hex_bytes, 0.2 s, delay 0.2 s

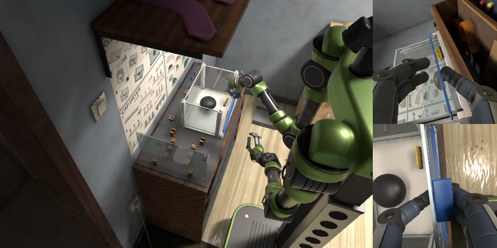R 262 1102 1146, 6 94 34, 93 7 -36, 0, tips 0 -8 145, 12 6 146, -12 6 146. L 357 1257 966, -13 3 99, -42 91 -8, 15, tips 0 16 145, 12 -15 146, -12 -15 146. Base. Camera 2105, 0 76 65, 100 0 0

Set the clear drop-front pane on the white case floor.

7EF7E382A7F580181BFFF800800800800800800800800800800800800800800800E28800800800800800800800800800800800800
